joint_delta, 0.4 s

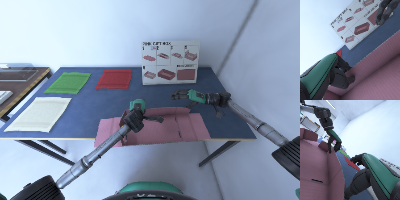R joints 40 40 -47 58 141 -65 -104, 533 -170 74, 17 64 -74, 19 72 67, 96, tips 15 -12 123, 21 106 124, 4 107 125, -13 107 121, -28 105 102. L joints 16 19 -45 107 -22 -63 54, 497 45 55, 34 1 -94, -94 2 -34, 0, tips 15 -35 124, 21 -50 126, 4 -50 123, -12 -48 121, -28 -50 109. Torso joints 301. Base. Head 0 44. Camera 110 0 575, 67 0 -74, 0 -100 0

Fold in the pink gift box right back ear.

R479521503539498489505500t500500500i500500500m500500500r500501500l500500500 L499499498493493507505500t500484495i499509497m500502499r500503499l501501499 B500500500 E501500
